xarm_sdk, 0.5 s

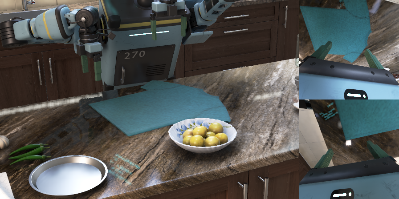R 391 -289 989, 1 -1 -100, 97 23 0, 105. L 432 -1 1112, 0 0 -100, -6 100 0, 103. Base. Camera 2039 -546 1536, -89 26 -37, 29 96 -3
right.set_servo_cartesian([391.4, -289.1, 988.9, 179.8, 0.5, 103.3])
right.set_gripper_position(812)
left.set_servo_cartesian([431.7, -0.6, 1112.4, 179.9, 0.0, -176.5])
left.set_gripper_position(797)
base.move(0.0, 0.0, 0.0)

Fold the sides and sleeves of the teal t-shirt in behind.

right.set_servo_cartesian([391.6, -288.2, 976.3, 179.8, 0.5, 103.3])
right.set_gripper_position(741)
left.set_servo_cartesian([426.7, 4.4, 1073.6, 179.9, 0.0, -161.9])
left.set_gripper_position(719)
